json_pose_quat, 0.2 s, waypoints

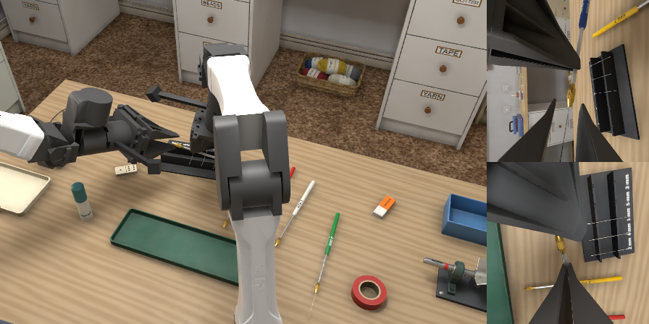R 436 -78 929, 11 14 -98, 99 8 12, 3. L 439 -29 933, 76 -50 -41, -32 25 -91, 26. Camera -261 -332 1642, 68 15 -71, 23 -97 2
{"right": {"position": [0.436, -0.078, 0.929], "rotation": [0.008, -0.673, -0.734, -0.089], "gripper": 0.003}, "left": {"position": [0.439, -0.029, 0.933], "rotation": [0.267, -0.386, 0.745, -0.475], "gripper": 0.026}}

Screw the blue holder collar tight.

{"right": {"gripper": 0.000}, "left": {"position": [0.441, -0.034, 0.936], "rotation": [0.166, -0.341, 0.768, -0.516]}}
